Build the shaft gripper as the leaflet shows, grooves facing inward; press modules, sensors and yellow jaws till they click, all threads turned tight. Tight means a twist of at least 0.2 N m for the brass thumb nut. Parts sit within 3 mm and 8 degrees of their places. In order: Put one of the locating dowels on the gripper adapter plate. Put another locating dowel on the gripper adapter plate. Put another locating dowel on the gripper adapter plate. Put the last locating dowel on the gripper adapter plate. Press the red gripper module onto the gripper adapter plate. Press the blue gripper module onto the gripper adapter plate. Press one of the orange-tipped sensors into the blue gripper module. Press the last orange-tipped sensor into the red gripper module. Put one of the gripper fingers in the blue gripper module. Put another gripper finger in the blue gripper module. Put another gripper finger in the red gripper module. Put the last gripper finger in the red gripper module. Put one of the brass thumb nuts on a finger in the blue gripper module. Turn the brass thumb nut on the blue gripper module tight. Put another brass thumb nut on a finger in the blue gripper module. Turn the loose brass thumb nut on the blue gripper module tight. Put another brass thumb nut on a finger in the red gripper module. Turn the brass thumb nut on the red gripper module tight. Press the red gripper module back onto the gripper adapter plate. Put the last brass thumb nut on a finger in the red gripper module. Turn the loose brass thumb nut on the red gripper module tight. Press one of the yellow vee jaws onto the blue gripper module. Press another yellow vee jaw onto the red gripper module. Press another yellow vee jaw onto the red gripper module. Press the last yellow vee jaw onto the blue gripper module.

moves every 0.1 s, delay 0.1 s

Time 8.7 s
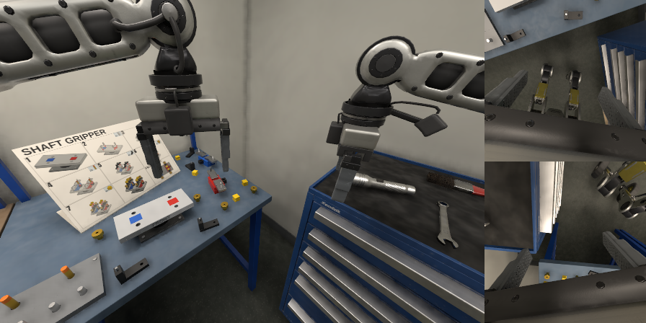C529 R551552322500600500451500413110e610515285 L477541316500600500598500518110e415504282 E490529

B561500499
B564500500
B565500500
B563500500
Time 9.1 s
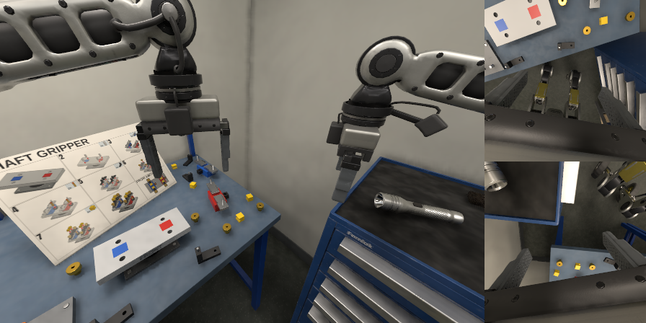C529 R552552322500600500451500413110e610515284 L477541316500600500598500518110e416504281 E490529

B558500499
B552500500
L500499499 B544500500
B533500500
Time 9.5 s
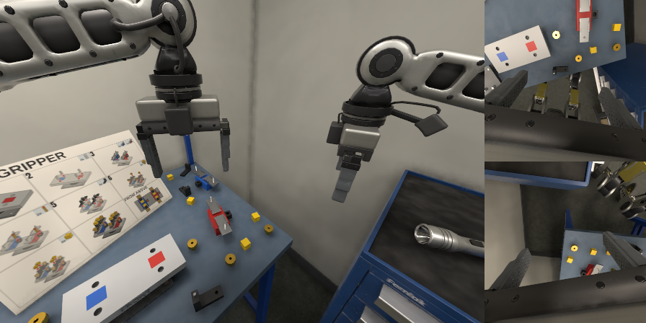C529 R552553322500600500451500413110e610515284 L477541316500600500598500518110e416504281 E490529

B521500500
B509500500
B501500506
B499500519
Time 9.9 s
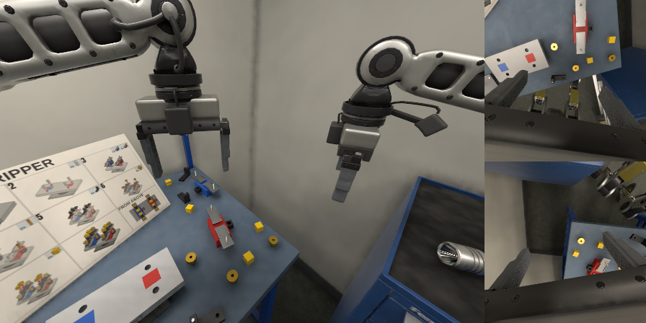C529 R552553322500600500451500413110e610515284 L477541316500600500598500518110e415504281 E490529

B500500535
L498501501 B501500548
R499500501 B501500558
L499500499 B500500566
